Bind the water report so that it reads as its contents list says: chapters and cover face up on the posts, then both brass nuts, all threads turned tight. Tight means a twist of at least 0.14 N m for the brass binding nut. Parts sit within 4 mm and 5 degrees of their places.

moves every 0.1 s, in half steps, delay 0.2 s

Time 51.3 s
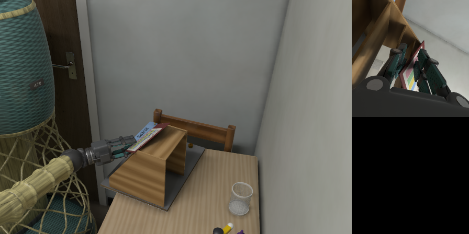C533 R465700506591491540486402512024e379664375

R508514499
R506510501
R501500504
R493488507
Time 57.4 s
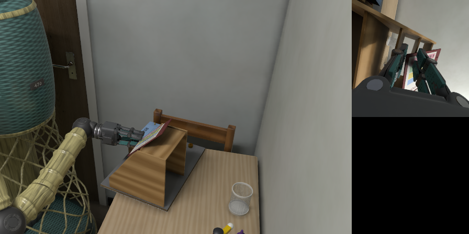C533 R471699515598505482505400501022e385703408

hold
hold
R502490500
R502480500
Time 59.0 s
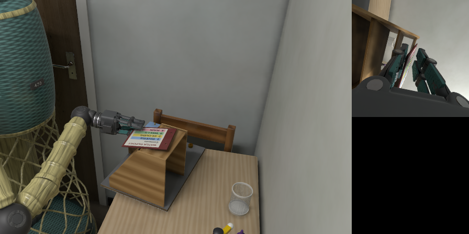C533 R472686514598506483506400500022e390699407

hold
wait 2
R500500498
hold
R500500500
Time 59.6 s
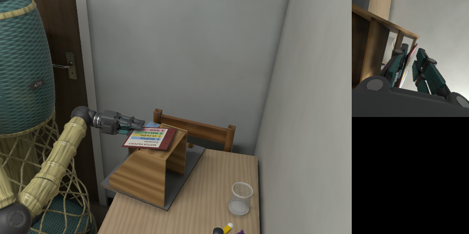C533 R472686514598506483506400500022e390699407

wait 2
R500496500499498496500
R502494500501498492500
R502492500501500492500
R500494502501500492500
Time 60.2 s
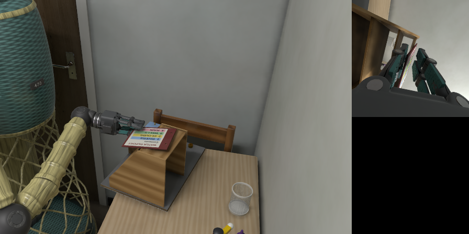C533 R472686514599504483504400501022e390699406

hold
hold
hold
R500500500500500500478
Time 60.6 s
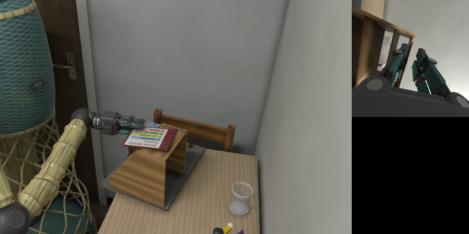C533 R472685514599499483499400500022e390699407

R502500500
hold
hold
hold
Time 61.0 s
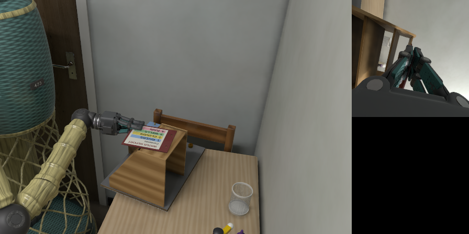C533 R472685514599499483499400500003e390699406

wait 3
R509498494
R518498489
R520500488e499494492
R517502491500500500515e497498494
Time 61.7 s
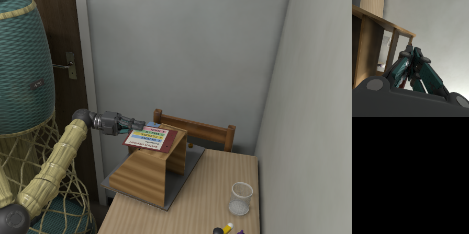C533 R475685512599500483500400500003e390698405

R510500496
hold
hold
hold
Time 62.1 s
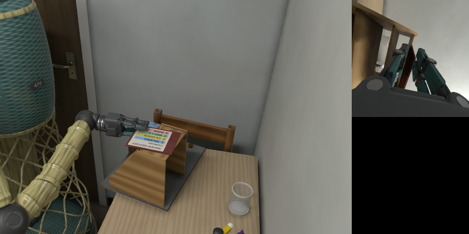C533 R476685512599500483499400500021e390697405

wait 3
R478500504
R455500508
R437502513e478520504
R431506514e475524506
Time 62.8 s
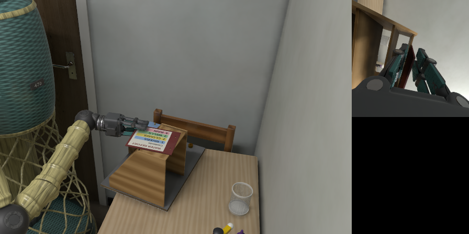C533 R472685512599500483499400500021e388698405

R445526509e470524503
R466550506e470524501
R509556503e484514503
R543550503e503502506
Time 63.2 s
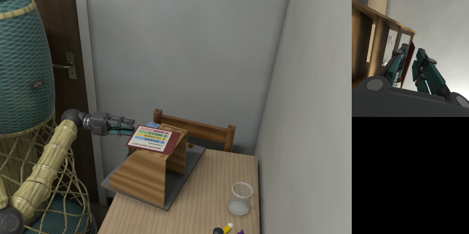C533 R460690514599500483500400500021e382703406

R553530503e515496508
R545512503e517494505
R524502500e510496500
hold
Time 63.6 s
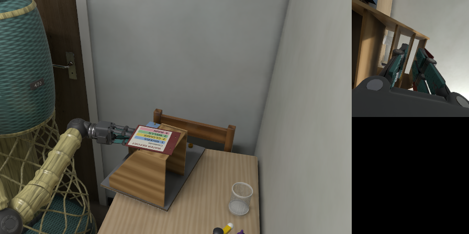C533 R469698515599499483499400500021e384703407

hold
hold
R518496497
R537494494
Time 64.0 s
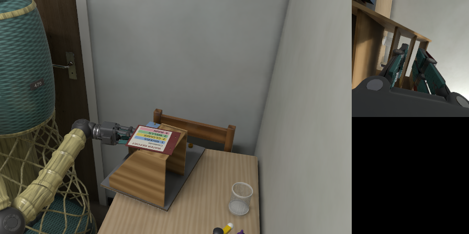C533 R470698515599499483499400500021e385703407

R545496492
R544498495
R538498496e512492500
R532498495e508494501
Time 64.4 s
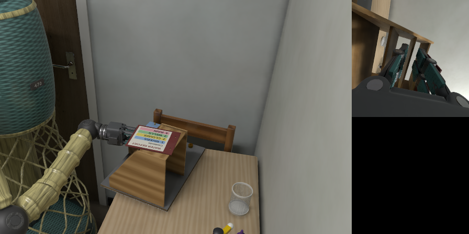C533 R479697514599499483499400500021e389700407

R517500495e504496499
hold
R500500500
R500498500500500500479
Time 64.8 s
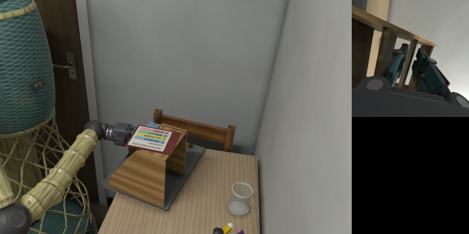C533 R484697513599500483499400500021e390699407

hold
hold
R500500502
hold
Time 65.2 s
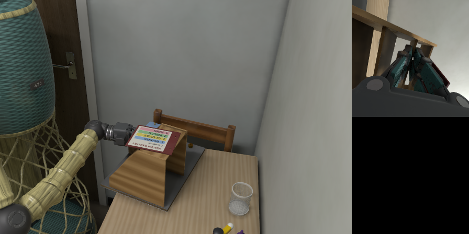C533 R484697513599500483500400500004e390699407

hold
R504498487498498500500
R510498472498494500500
R515498455498494500500
R521498442498496498500
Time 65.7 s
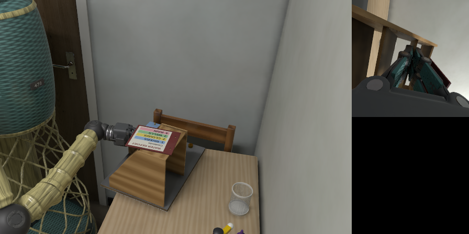C533 R484697512599500487500400499004e389697404

R522498436498496498500
R519498434498496498500e469468450
R520498436498498498500e468472457
R520496440498498498500
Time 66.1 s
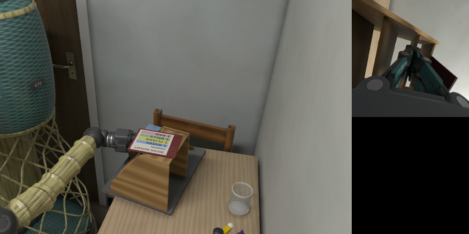C533 R487697501600500494500400499004e384691394

R520496440498498500500
R520496438498498498500
R520496438498498498500
R520496438498498498500
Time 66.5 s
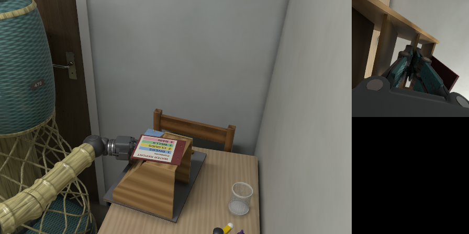C533 R490697493600500499500400499004e378684386

R520496438498498498500
R520496438498496498500
R518496438498496498500e469474473
R517494442498498498500
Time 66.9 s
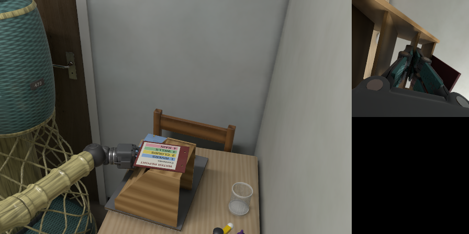C533 R493697481600500506500400499004e373676378

R516494449498500498500
R515494455498502498500
hold
R507494479
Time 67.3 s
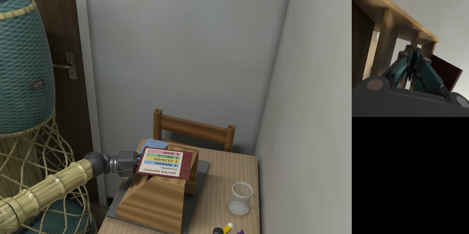C533 R495697475600501509501400500004e368672374

hold
hold
R505494471499504496500
R503494459
R502494453
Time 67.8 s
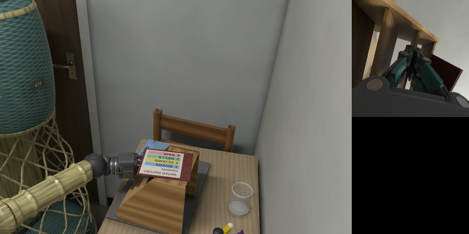C533 R495697473600501509501400500004e367671373

R499494460498506498515
R496494478
R494496499
hold
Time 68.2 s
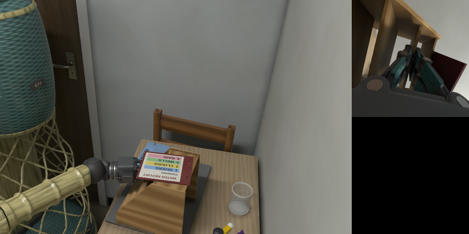C533 R495697467600500507500400500021e364669371

hold
R501500504500500500500
R500500502
hold
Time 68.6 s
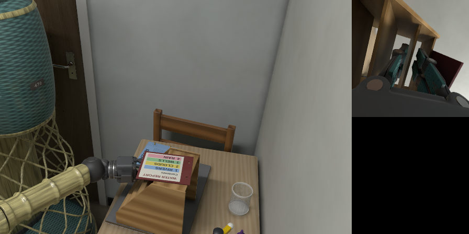C533 R495697468600500507500400500021e364670371

R500500500
R496500499
R479500497500502500500
R457500497500506500500e469512495
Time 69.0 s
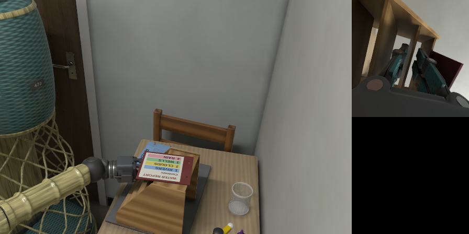C533 R494697468600500507500400500021e364670371

R432500495500510500500
R416500496500514500497
R423494503500520498500
R442488516500528498500e498546523
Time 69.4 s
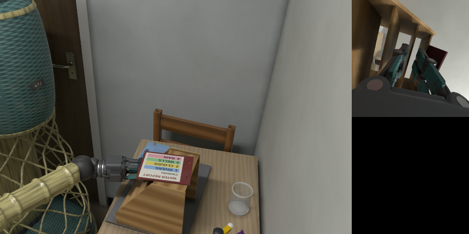C533 R481697467600500500500400500018e356672370

R464480526500534498500
R481476532500536498500
R489476532500536500500
R491478532500536500500
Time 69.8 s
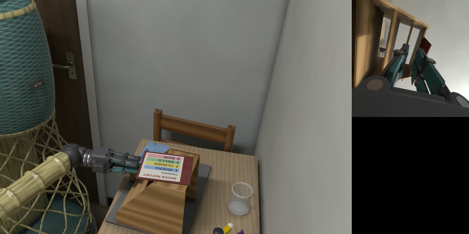C533 R471693471597499478500400501018e360682377

R493478532500536498500e564566579
R495480533500536498500e563566585
R505482530500536500500e554572592
R513486526500536500500e541578603
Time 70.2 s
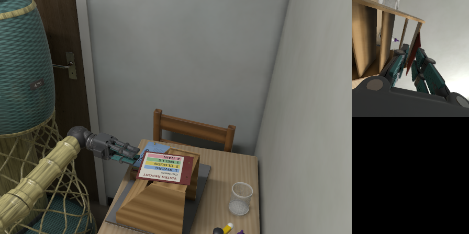C533 R470688479587499450500400501018e374696393

R520490523502536498500e534576608
R526492522500536498500e531568610
R528494522500534500500e526560609
R526496520500530500500e523550602
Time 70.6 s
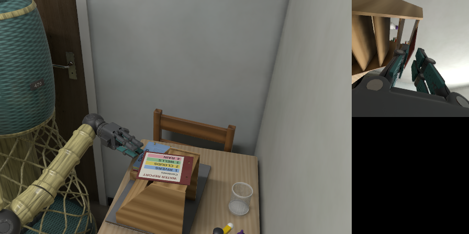C533 R474686483571500429500400500018e381711415

R521496515500524498500e517536580
R514496510500516498500e510524557
R505498505500508500500
hold
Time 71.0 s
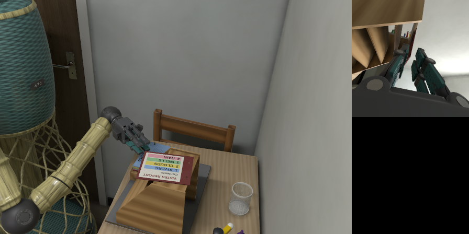C533 R478685486559500419500400500018e385720433

hold
hold
R510500488e485512509
R520500474e472522515
R523500468e466524518
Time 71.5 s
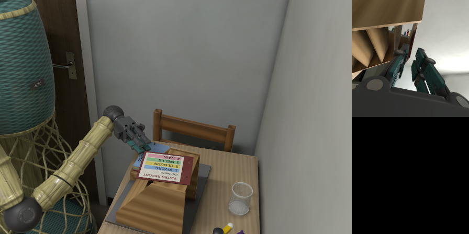C533 R478685485558500419500400500018e384721434

R525498465e469524519
R521500470e469524521
R516502477e472522525
R508500488e483514517
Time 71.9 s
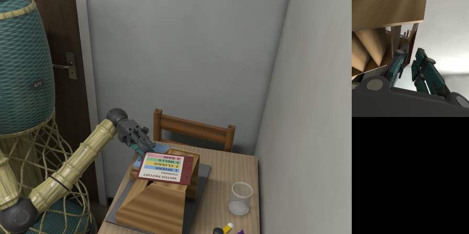C533 R484685477558500418500400500018e377727439

hold
hold
R500500500500500500482
hold
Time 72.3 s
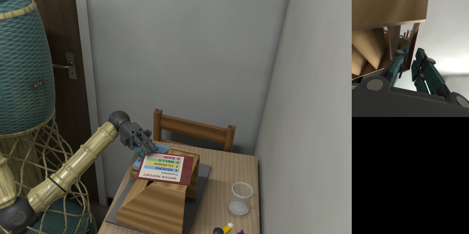C533 R485685476558500419500400500018e375728441

R502500500
hold
R500500500
hold
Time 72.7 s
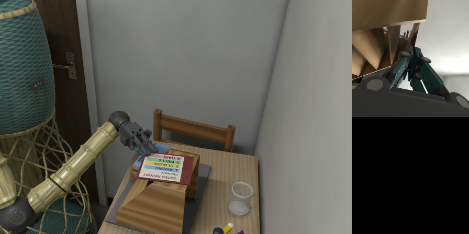C533 R485685476558500419500400500003e375728441

hold
R498480500
R495460505500498500500e501506518
R485460519498490500500e481518530
R473472533496482501500e469516511
R465482544496472501500e465508486
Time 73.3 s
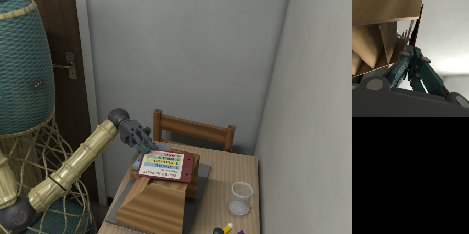C533 R484679477561500421500400500003e374730444

R462494549498466502500e461504472
R462500551498466502500e460502466
R463498555496466503500
R464500553496464503500e479484445
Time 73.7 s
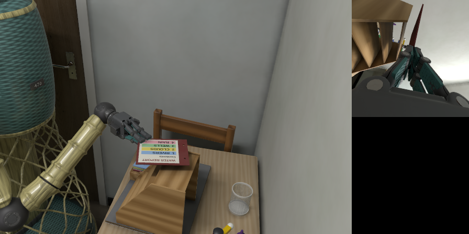C533 R477677486575500434502400501003e366731439

R469506548496464503500e482480438
R477510542497464505500e477482445
R481514542499464504500
R482518539498464502500
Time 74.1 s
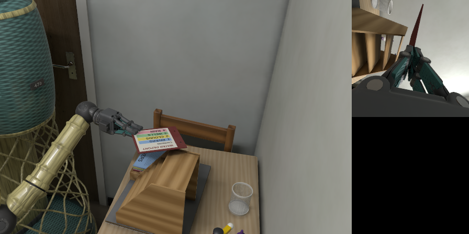C533 R469677497590501457503400504003e361728428

R486520537496464503500
R486520537496464503500
R488520535499464504500e479470445
R491526530499464504500
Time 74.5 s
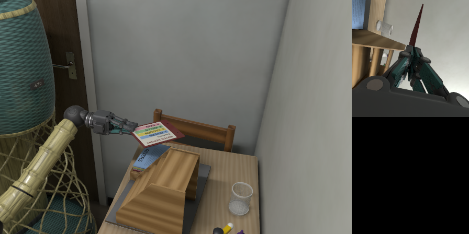C533 R465681507599503485504400508003e356723416

R495532521498464502500
R504542510496464503500
R512552498497464505500e477442423
R520562487499464504500e473440425
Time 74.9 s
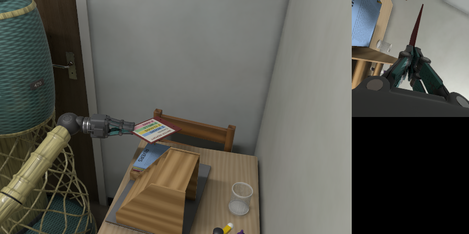C533 R464687512600505508504401510003e352714402

R526570475499464504500e474440431
R526572473499468504500
R522568476498474502500
R514558486498486502500
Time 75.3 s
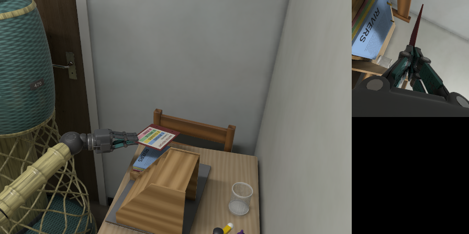C533 R469703509593508537504401512003e346703389

R505546493498494502500
R502524498
R502508500500500500500
hold
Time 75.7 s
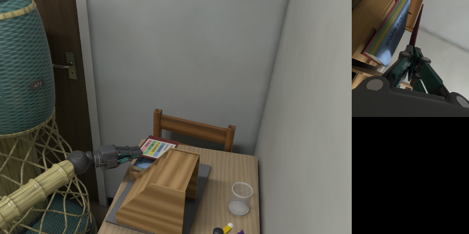C533 R470712507590510543504401514003e344702387

R500500500
R498500500
R496508501
R496516501
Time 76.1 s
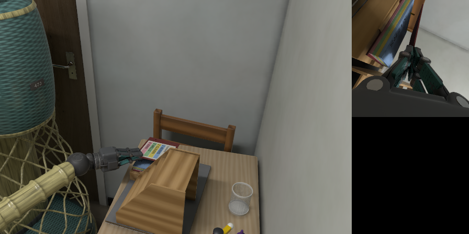C533 R470713507590510543504401514003e343702388

R496518501
R498516500e484514511
R500516500
R500514500
